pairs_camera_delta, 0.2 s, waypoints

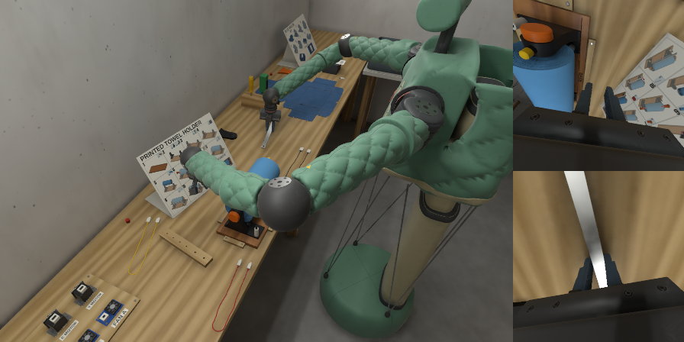R 77 -236 1885, 1 74 67, 97 16 -19, 21. L -181 63 1299, 15 49 86, -90 -28 32, 23. Base. Camera 1098, -1 -75 -67

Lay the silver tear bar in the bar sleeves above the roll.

R: position x=-5 y=-18 z=-31 rotation rx=+0.0 ry=+0.4 rz=+0.3 grip=-7 | L: position x=-12 y=+19 z=-21 rotation rx=+0.1 ry=+0.0 rz=+0.0 | base forward=+0 left=+0 turn_left=+0.0
